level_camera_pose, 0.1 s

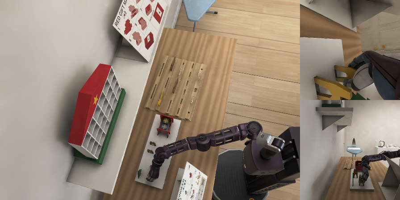R -136 1731 271, -55 83 -6, 11 0 -99, 16, tips 10 25 104, 18 54 105, 3 54 106, -10 58 103, -23 59 92. Base. Camera 1794, -7 90 42, 100 8 0
R466933318445583494511500401016t500500500i500500500m500500500r500500500l500500500 B500500500

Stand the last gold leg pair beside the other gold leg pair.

R466933318445583494511501401000t501508500i500493500m500492500r500501500l500501500
